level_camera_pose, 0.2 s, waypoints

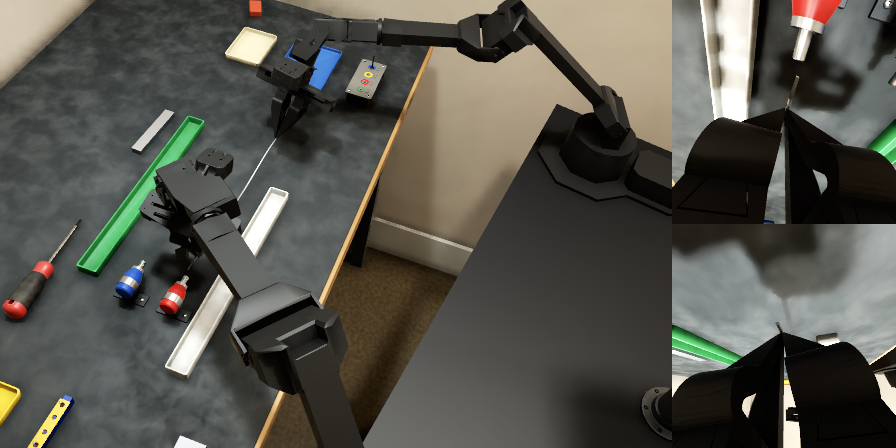R -30 868 897, -34 81 -48, 90 13 -43, 1. L -142 876 627, 5 99 13, -93 0 36, 2. Camera 924, 7 78 62, 100 -9 0
R492717474466581452590513457001 L464719407505599513407500536002

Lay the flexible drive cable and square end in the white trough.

R492716473466581452590513458000 L465717405506599513407501536000
